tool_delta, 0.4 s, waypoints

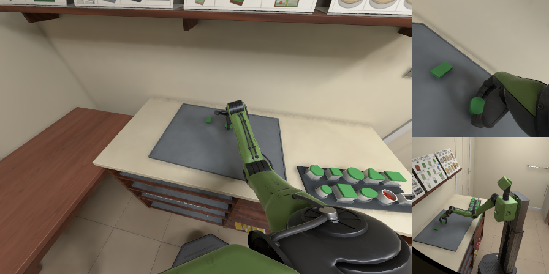R 138 560 598, 0 100 0, 22 0 98, 38, tips 15 17 124, 24 70 125, 6 70 126, -10 40 65. Base. Head -18 48. Camera 592, 0 74 67, 100 0 0

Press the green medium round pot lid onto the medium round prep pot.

R481515438500500509484t502524494i499488497m500487495r500500496 B500500500 E501500
